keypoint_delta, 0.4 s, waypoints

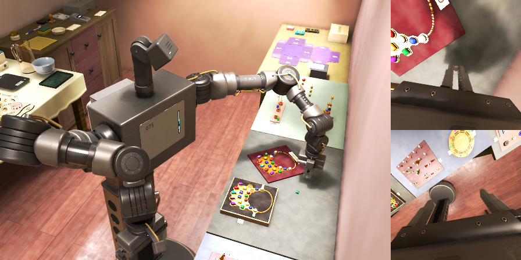R -122 803 548, 0 100 0, -66 0 -75, 110. L 511 1162 1216, 0 100 0, 91 0 -41, 12. Camera 1206, 0 60 80, 100 0 0

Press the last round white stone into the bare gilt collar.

R500500500500500499499500499 L343478451483501497515500501
